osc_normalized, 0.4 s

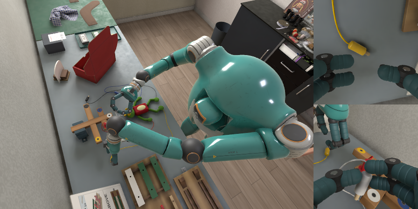R 449 -275 127, 89 42 -20, 46 -78 43, 5, tips 0 -13 130, 12 7 130, -12 11 132. L 557 -111 52, 25 12 -96, 21 96 18, 26, tips 0 23 129, 12 -21 131, -12 -21 130. Base. Camera 569 133 865, -36 -39 -84, -83 54 11

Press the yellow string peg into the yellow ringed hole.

[0.213, -0.111, -0.018, 0.079, -0.140, -0.011, 0.99, 0.000, 0.000, 0.000, 0.000, 0.000, 0.000, 0.000, 0.000, 0.000, -0.029, -0.032, -0.089, -0.208, 0.097, 0.395, 0.59, 0.000, 0.000, 0.000, 0.000, 0.000, 0.000, 0.000, 0.000, 0.000, 0.000, 0.000, 0.000]
